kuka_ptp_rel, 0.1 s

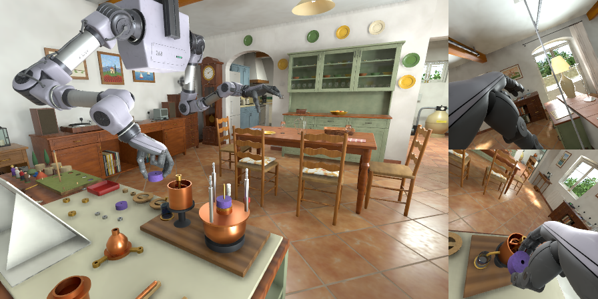R joints -28 45 121 62 -55 -40, 310 -333 228, -1 0 -100, 59 80 0, 38, tips 15 19 124, 23 72 126, 5 72 125, -12 43 56, -28 40 51. L joints -20 6 135 11 -35 12, 457 249 426, 66 -26 -71, -75 -13 -65, 96, tips 15 12 123, 26 -105 124, 5 -106 125, -16 -106 122, -40 -102 103. Torso joints 706. Base. Camera 836 -771 467, -51 83 -25, 85 52 -1

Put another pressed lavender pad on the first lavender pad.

R: PTP_REL {A1 5.32, A2 -2.63, A3 -1.71, A4 -0.57, A5 -5.21, A6 -0.75}
R: GRIP(22.9)
L: PTP_REL {A1 0.00, A2 -0.11, A3 0.01, A4 0.03, A5 -0.02, A6 -0.11}
